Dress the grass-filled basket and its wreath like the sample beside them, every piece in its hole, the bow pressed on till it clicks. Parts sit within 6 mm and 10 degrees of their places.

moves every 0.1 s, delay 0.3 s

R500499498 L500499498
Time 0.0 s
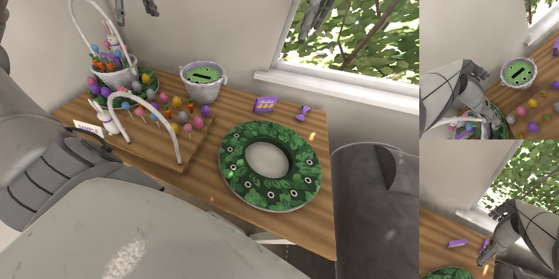C554 R565531372500600500550500586104t509490633i525612635m507613635r489613631e605502284 L446527388500600500450500414104t509510633i525388635m506387635r489387631e375528324 E531554

hold
Rr500489501
Rr499455493
Ri501500500r499437468
Rr500447443
Rr500476450
Rr501496473
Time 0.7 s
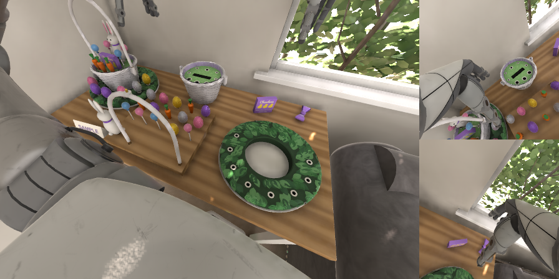C554 R564531372500600500551500586104t509490633i525612635m507613635r488581629e605502284 L446527388500600500450500414104t509510633i525388635m506387635r489387631e375528324 E531554

hold
Rr501500498
R501498499 L500497498
R501494499e499497502 L500494498e500494500
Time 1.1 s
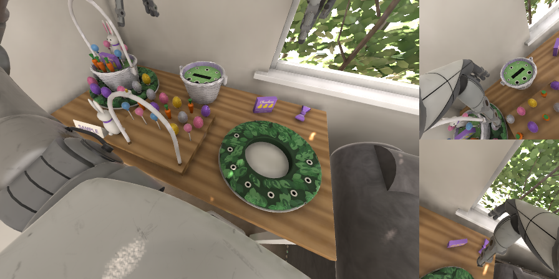C554 R564531372500600500551500586104t509490633i526612635m507613635r488543573e605502284 L446527388500600500450500414104t509510633i525388635m506387635r489387631e375528324 E531554

R500489498e499491502 L500489498e500489500
R500484498e499485501 L501484498e500484500
R500480498e499482501 L501480498e500479500
R501475498e498478501 L500475498e500475499
R501472498e497477501 L500471498e501471499
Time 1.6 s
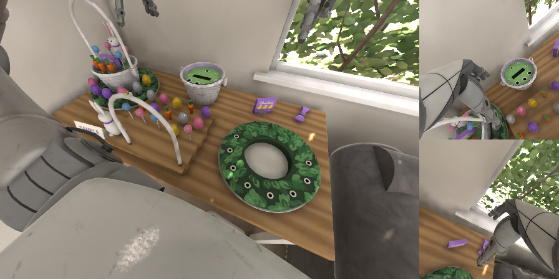C554 R564531372500600500550500586104t509490633i526612635m507613635r489543572e605502284 L446527388500600500450500414104t509510633i525388635m506387635r489387631e375528324 E531554

R500473498e497478501 L500472498e501472499
R500476498e498479502 L500476499e500475499
R500478499e499479502 L500478499e500477500
R500476499e498478502 L501476498e500476500
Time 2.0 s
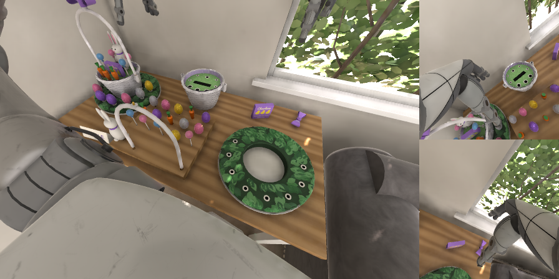C554 R565530372500600500551500586104t509490633i526612635m507613635r489543572e605501283 L446526388500600500450500414104t509510633i525388635m506387635r489387631e375527323 E531554

R500475498e498478502 L501475498e500475499
R501477498e499479501 L500477498e500477499
R501477498e499479501 L500477498e500477499
R500478498e499480502 L500478498e500478500
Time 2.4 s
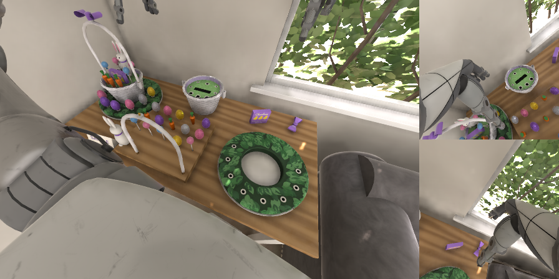C554 R564530373500600500551500586104t509490633i526612635m507613635r489543572e604501284 L446526388500600500450500414104t509510633i525388635m506387635r489387631e375526323 E531554

R500477498e499479502 L500477498e500476500
R500477498e499479502 L500477498e500476500
R500474498e498477501 L501474498e500473499
R500476498e498478502 L501476498e500476500
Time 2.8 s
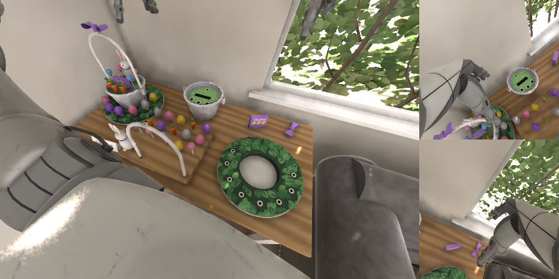C554 R565529372500600500551500586104t509490633i526612635m507613635r489543572e604501283 L446525388500600500450500414104t509510633i525388635m506387635r489387631e375526323 E531554

R501476498e498478502 L500476497e500476500
R501476499e498478502 L500475498e500475500
R500475499e498477502 L500475498e500474499
R500476498e498477502 L500475498e500475499
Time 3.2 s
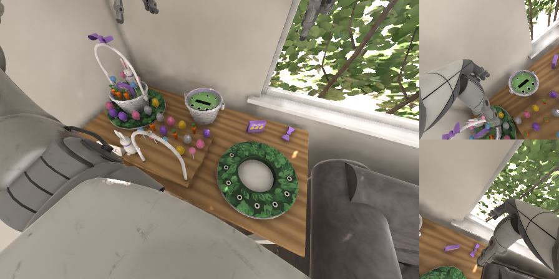C554 R564530372500600500551500586104t509490633i526612635m507613635r489543572e604501283 L446525388500600500450500414104t509510633i525388635m506387635r489387631e375526323 E531554

R500476497e499478501 L500476498e500475500
R501477498e499479502 L501476498e500476500
R501478498e499479502 L501478498e500477500
R501481498e499480502 L500480498e500481501
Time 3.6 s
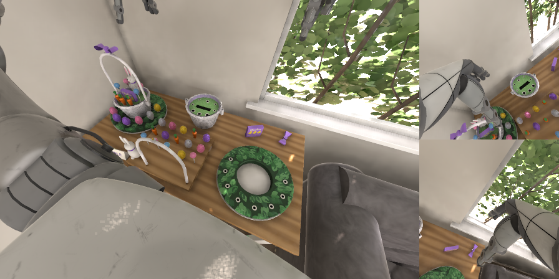C554 R564530372500600500550500586104t509490633i526612635m507613635r489543572e604501283 L446526388500600500450500414104t509510633i525388635m506387635r489387631e375526323 E531554

R500485498e500484502 L500485498e500485501
R500490498 L500490498
hold
R501498498
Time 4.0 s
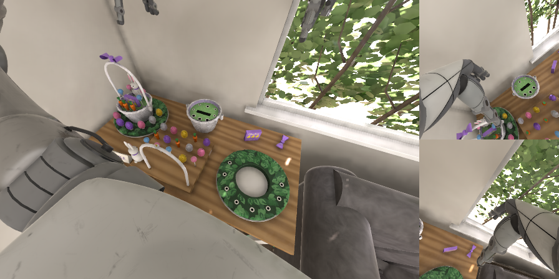C554 R565531372500600500550500586104t509490633i526612635m507613635r489543572e605501283 L446526388500600500450500414104t509510633i525388635m506387635r489387631e375527323 E531554

hold
hold
hold
L502511495
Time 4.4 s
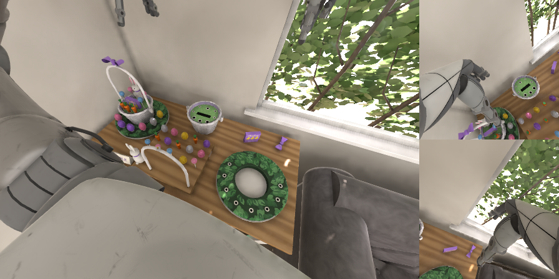C554 R564531372500600500550500586104t509490633i526612635m507613635r489543572e605502283 L446527388500600500450500414104t509510633i525388635m506387635r489387631e375528324 E531554

L504526493
L506542493
R500499499 L506550493
L506556491
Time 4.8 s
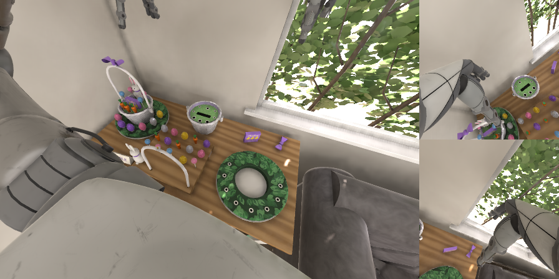C554 R564531372500600500551500586104t509490633i526612635m507613635r489543572e605502283 L446530387500600500450500414104t509510633i525388635m506387635r489387631e375530324 E531554

L506558491
L507559491
L507559491
L507559492
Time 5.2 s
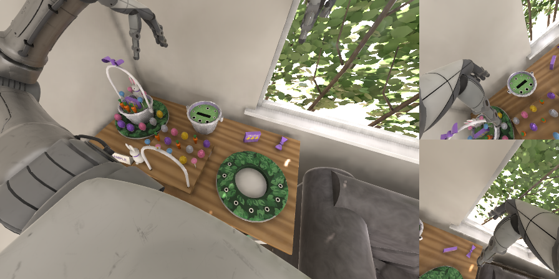C554 R564531372500600500550500586104t509490633i526612635m507613635r489543572e605502283 L449552385500600500450500414104t509510633i525388635m506387635r489387631e373548324 E531554

L506560492
L506560492
L506560492
L506559492501500500500
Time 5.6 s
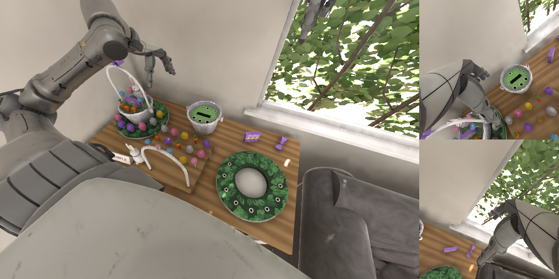C554 R565531372500600500551500586104t509490633i526612635m507613635r489543572e605502283 L451577382500600500450500414104t509510633i525388635m506387635r489387631e372565319 E531554

L506559492
L506558492
L506556493
L505551494
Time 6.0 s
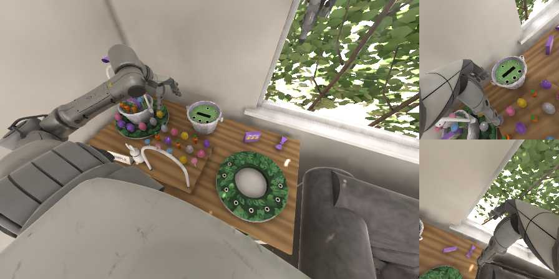C554 R564531372500600500550500586104t509490633i526612635m507613635r489543572e605502283 L454602380500600500450500414104t509510633i525388635m506387635r489387631e372580311 E531554

L504542495
L502524497
L501508498
hold
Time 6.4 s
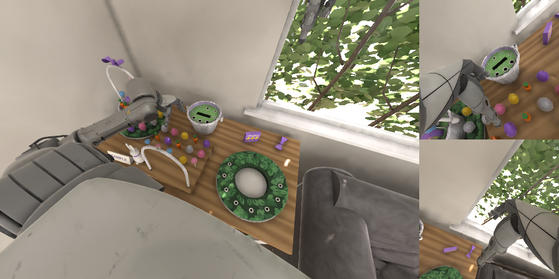C554 R564531372500600500551500586104t509490633i526612635m507613635r489543572e605502283 L456625377500600500450500414104t509510633i525388635m506387635r489387631e375594303 E531554

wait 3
L500498498
L500497498
hold
hold
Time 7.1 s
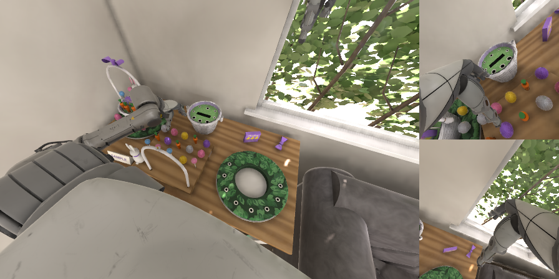C554 R564531372500600500551500586104t509490633i526612635m507613635r489543572e605502284 L456629377500600500450500414104t509510633i525388635m506387635r489387631e376597300 E531554

hold
B499502502
B496510509
B491520519
B487531529
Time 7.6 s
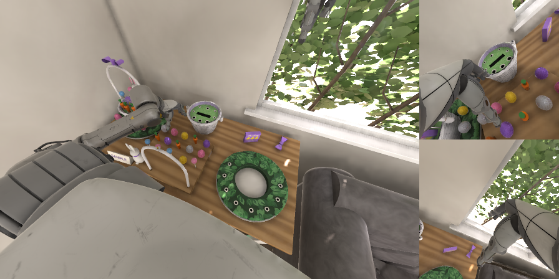C554 R564531372500600500550500586104t509490633i526612635m507613635r489543572e605502284 L456629377500600500450500414104t509510633i525388635m506387635r489387631e376597300 E531554

B482541539
B478549546
B475554551
B474557555
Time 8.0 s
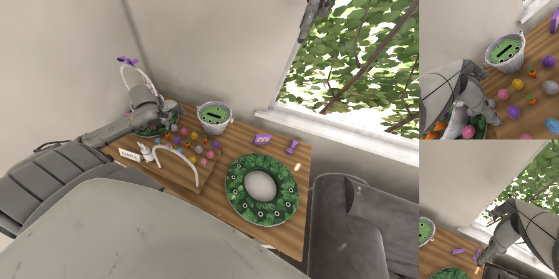C554 R564531372499600500550500586104t509490633i526612635m507613635r489543572e606501282 L455628377499600500450500414104t509510633i525388635m506387635r489387631e377597301 E531554

B472560558
B472560558
B473557555
B476552551
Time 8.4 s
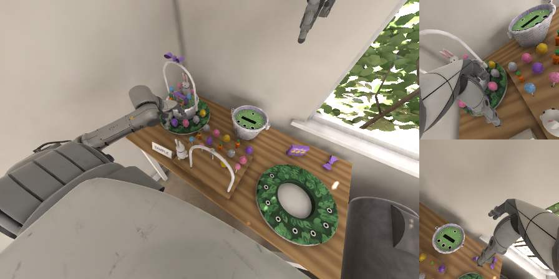C554 R564531372500600500550500586104t509490633i526612635m507613635r489543572e609501280 L456629377500600500450500414104t509510633i525388635m506387635r489387631e381597302 E531554

B479546545
B483539537
B488528527
B493518517
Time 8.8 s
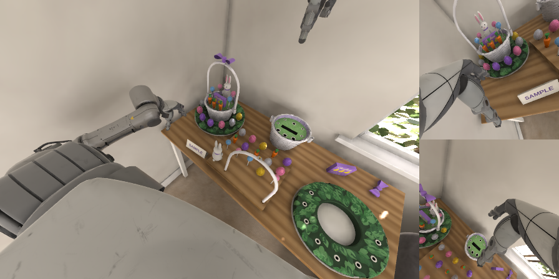C554 R565531372500600500550500586104t509490633i526612635m507613635r489543572e610501280 L457629377500600500450500414104t509510633i525388635m506387635r489387631e381597301 E531554

hold
hold
hold
hold
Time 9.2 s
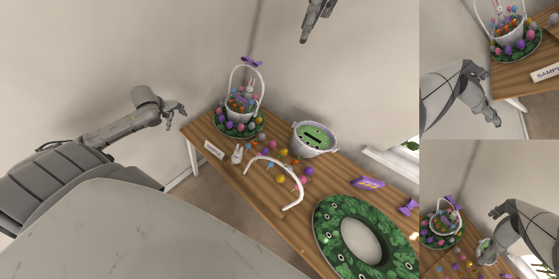C554 R566531372500600500551500586104t509490633i526612635m507613635r489543572e607502283 L457629377500600500450500414104t509510633i525388635m506387635r489387631e378597300 E531554

hold
hold
hold
hold
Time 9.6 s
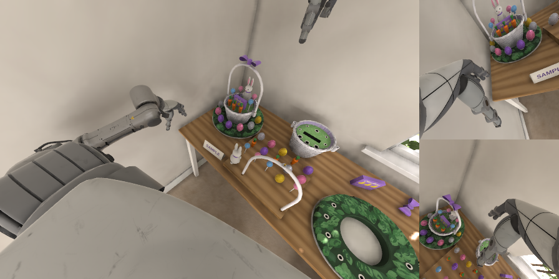C554 R565531372500600500551500586104t509490633i526612635m507613635r489543572e604502284 L456628377500600500450500414104t509510633i525388635m506387635r489387631e375597301 E531554

hold
hold
hold
E490499
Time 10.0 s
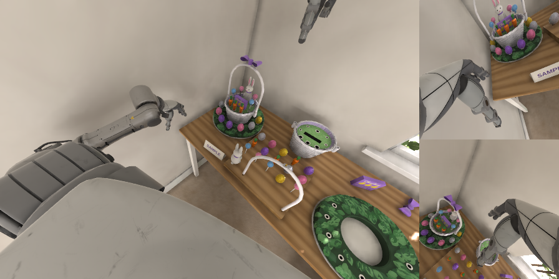C554 R565531372500600500551500586104t509490633i526612635m507613635r489543572e605502283 L456629377500600500450500414104t509510633i525388635m506387635r489387631e376597300 E531554

E467496
E433493
E399489
E376487
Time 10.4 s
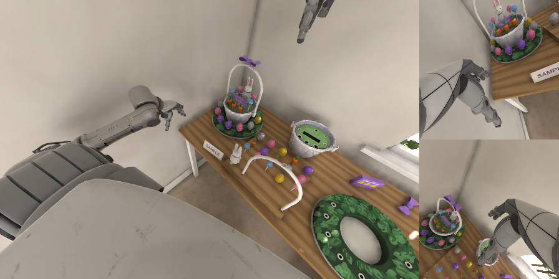C553 R562531373500600500549500587104t509490633i526612635m507613635r489543572e604502285 L454629376500600500451500413104t509510633i525388635m506387635r489387631e375597298 E530554

E368486
E377487
E402490
E439494
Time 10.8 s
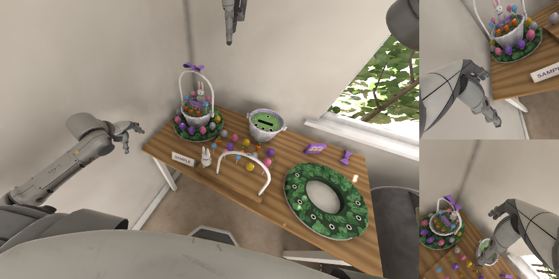C551 R503532386500600500511500599104t509490633i526612635m507613635r489543572e575502321 L402629347500600500489500401104t509510633i525388635m506387635r489387631e359598244 E507551

hold
hold
hold
hold
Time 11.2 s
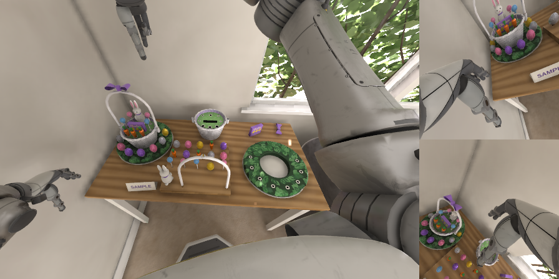C549 R443532375500600500472500596104t509490633i526612635m507613635r489543572e535503343 L365630299500600500528500404104t509510633i525388635m506387635r489387631e366599189 E484549

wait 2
R507509500t501504501i500498501m500498500
R512521502t501507501i500494501m500495500
R517534503t501509500i500491500m500492500
R519542504t502510500i500492499m500490500
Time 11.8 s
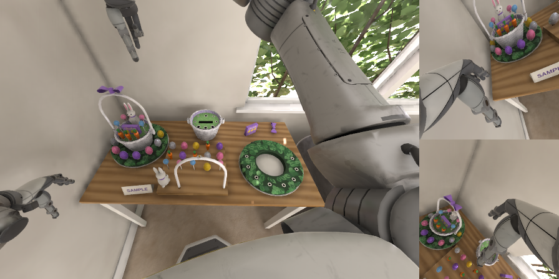C549 R440533374500600500470500595104t509490633i526612635m507613635r489543572e533503344 L364630297500600500530500405104t509510633i525388635m506387635r489387631e366599186 E483549

R520551504t502510500m500489500
R522556504t502510500i500495499m500489500
R522559504t502510500i500493500m500489500
R522559504t501504500m500495500
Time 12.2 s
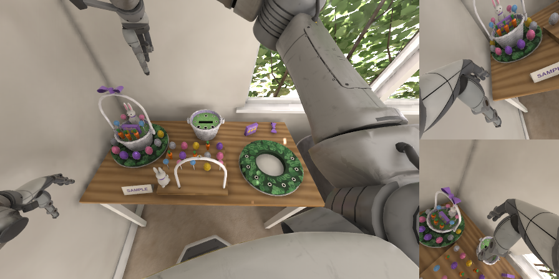C549 R445545375500600500470500595087t510500634i526602636m506604635r489543572e540509347 L364630297500600500530500405104t509510633i525388635m506387635r489387631e366599186 E483549

R522559504t501503500i500494500m500495500
R522558504i500495500
R522559504t500503500i500498500e517537505
R521559504t501513499i500494500m500494499r500501497e517535503
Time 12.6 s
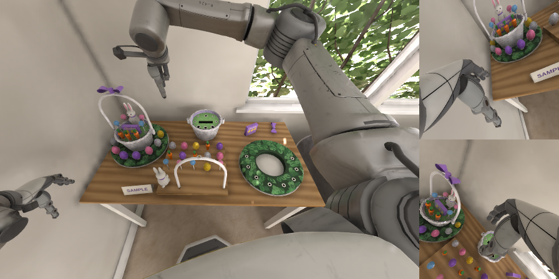C549 R454569377500600500470500595065t512511634i526594635m506592635r489543572e549522352 L364630297500600500530500405104t509510633i525388635m506387635r489387631e366599186 E483549

R521559504t500501500i500499500m500499500r500500499e514534502
R521559504t500497500i500499500m500501500r500500501
R521559503
R521560503r500500501
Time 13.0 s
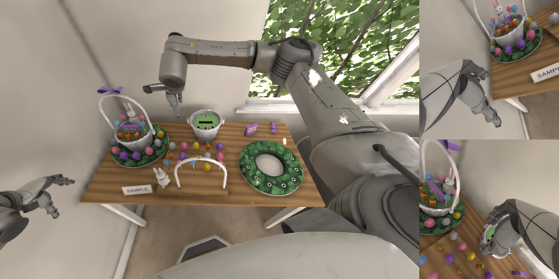C549 R462595379500600500470500595057t513516634i526590635m506588635r489544571e557536353 L363630297500600500530500405104t509510633i525388635m506387635r489387631e366599186 E483549

R520559504
R520558504
R518554503
R515548502
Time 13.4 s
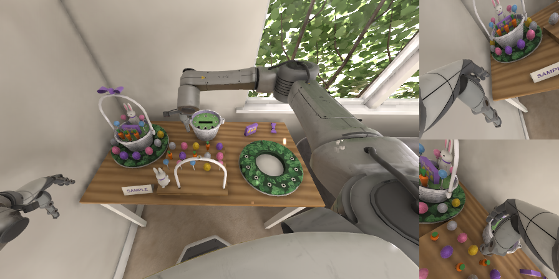C549 R470620381500600500470500595059t513513634i526589635m506588635r489543572e563549353 L363631296500600500530500405104t509510633i525388635m506387635r489387631e367599185 E483549

R511538502
R509528501
R506515500
hold
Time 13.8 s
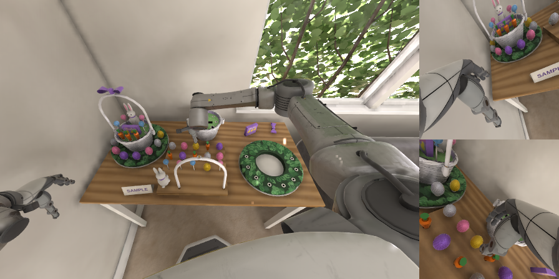C549 R477645383500600500470501595059t512513634i526589635m506589635r489543572e567563351 L363631296500600500530500405104t509510633i525388635m506387635r489387631e366599185 E483549

hold
hold
hold
hold
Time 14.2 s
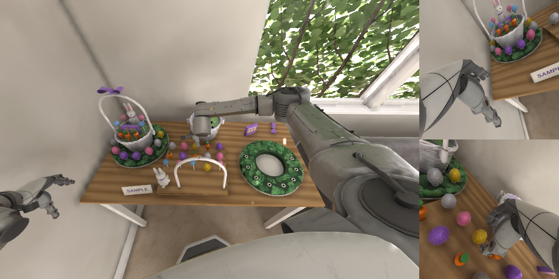C549 R479651383500600500470500595059t512513634i526589635m506589635r489543572e567566350 L363631296500600500530500405104t509510633i525388635m506387635r489387631e366599185 E483549

hold
hold
R501498499
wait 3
R501510499t501504500i500496500m500497500
R501521499t501507500i500493500m500493500
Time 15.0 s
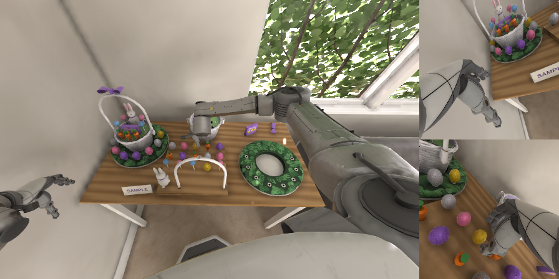C549 R479650383500600500470500595059t512513634i526589635m506589635r489543572e567565350 L363631297500600500530500405104t509510633i525388635m506387635r489387631e366599186 E483549

R501524498t502510500i500490500m500490500
R500519499t502511500i500490500m500489500
R501511499t502510500i500490500m500490500
Rt501503500i500495500m500495500
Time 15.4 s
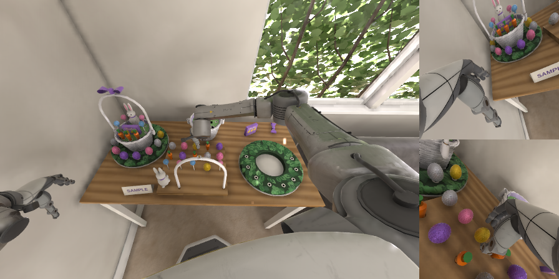C549 R479656383500600500470500595050t513518634i526583635m506584635r489543572e566568350 L363631297500600500530500405104t509510633i525388635m506387635r489387631e366599186 E483549

Rt500498500i500499500m501500500
Rt500503499i499499499m500500499r500500498
Rt500505499m500499499r500500497
Rt500505499i500497499m500497499r500500497
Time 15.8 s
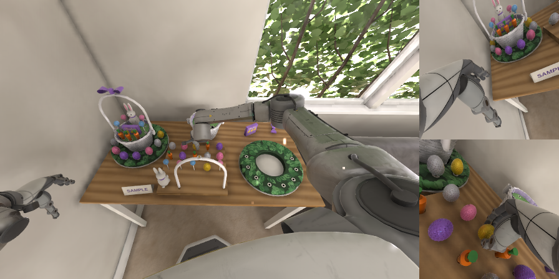C549 R479660383500600500470500595033t514525634i526575636m506574635r489543572e565571349 L363631297500600500530500405104t509510633i525388635m506387635r489387631e366599186 E483549

Rt500504500i500496500r500500497
Rt500504500r500500497
R501498499t500504500m500498500r500500497
R501494500t500506499i500496499m500498500r500501497
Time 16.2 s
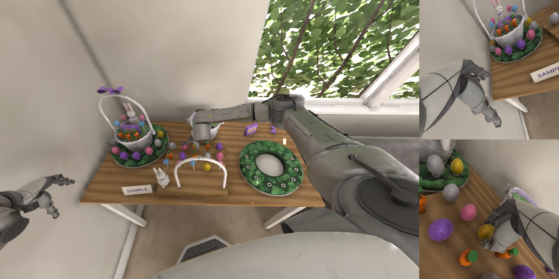C549 R479660383500600500470500595032t515526634i526575635m507574635r489544569e565571349 L363631297500600500530500405104t509510633i525388635m506387635r489387631e366599186 E483549

R501488500t500506499m500497500
R501481500
R502476499
R506466498
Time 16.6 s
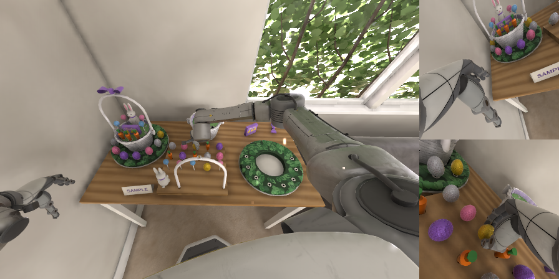C549 R478658383500600500470500595032t514525634i526574635m507573635r489544565e565571349 L363631296500600500530500405104t509510633i525388635m506387635r489387631e366599185 E483549

R513458498500501500500
R527455496
R541458494500502500500e542474494
R553467492
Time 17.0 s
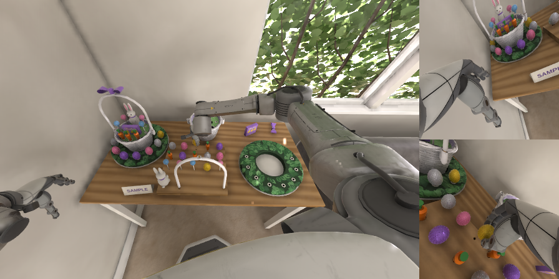C549 R480647383500600500470500596032t514525634i526574635m507573635r489545564e568565350 L363631296500600500530500405104t509510633i525388635m506387635r489387631e367599185 E483549

R560477491499502500500
R563485491499502500500
R564491491499502500500
R565496491499502499500
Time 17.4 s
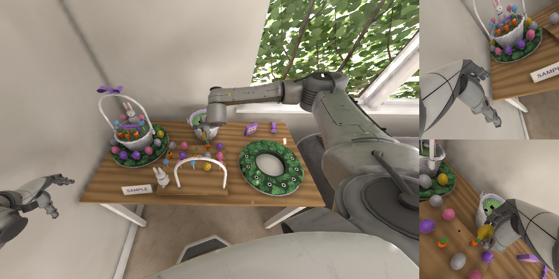C549 R500630380499600501473499596032t514525634i526574635m507573635r489545564e590551346 L363630296500600500530500405104t509510633i525388635m506387635r489387631e366598186 E483549

R564499491499503499500
R564502490500503500500
R564504490500503500500
R564506491500503500500
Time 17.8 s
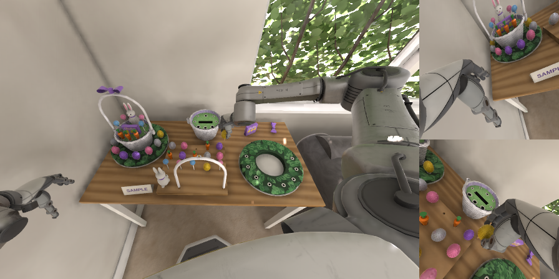C549 R522628377500600500476500597032t514525634i526574635m507573635r489545564e606545337 L363630297500600500530500405104t509510633i525388635m506387635r489387631e366599186 E483549

R563507491499503500500
R563509491
R562510491500503499500
R561511491500503500500
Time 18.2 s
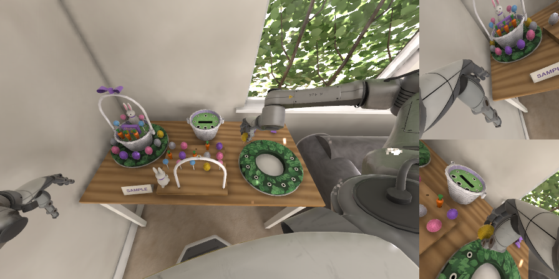C549 R548630374499600501480499598032t514525634i526574635m507573635r489545564e624539322 L363630297500600500530500405104t509510633i525388635m506387635r489387631e366599186 E483549

R561512490500503500500
R562514491
R561515491500502500500
R560516491500502500500
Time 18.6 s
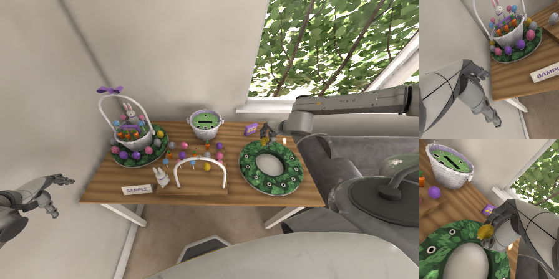C549 R577635370500600500484500599032t514525634i526574635m507573635r489545564e636531304 L363630297500600500530500405104t509510633i525388635m506387635r489387631e366599186 E483549

R558516491500502500500
R551516492500502499500
R543515493
R531514495
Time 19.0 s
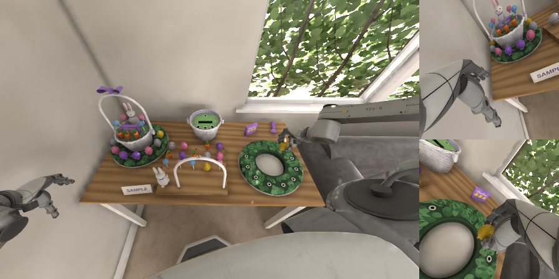C548 R599641367499600500486500599032t514525634i526574635m507573635r489545564e638528297 L363630297500600500530500405104t509510633i525388635m506387635r489387631e365599186 E483549

R521512496
R511507498
hold
hold
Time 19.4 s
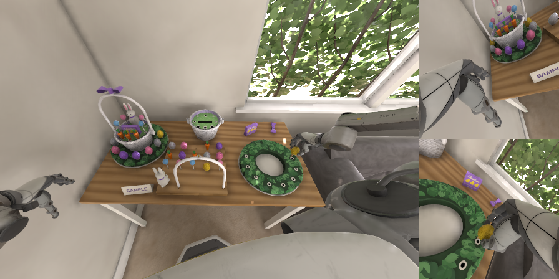C548 R615648365500600500487500599032t514525634i526574635m507573635r489545564e640528294 L363630297500600500530500405104t509510633i525388635m506387635r489387631e365599186 E483549

hold
hold
hold
hold
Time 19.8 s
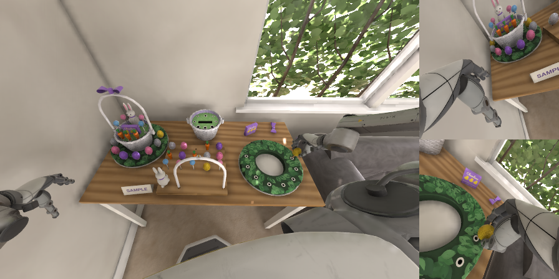C548 R617649365500600500487500599032t514525634i526574635m507573635r489545564e640529295 L363630297500600500530500405104t509510633i525388635m506387635r489387631e365599186 E483549

hold
R499499498
R498499498
hold
Rt501507499i499497500m500497499r500501499
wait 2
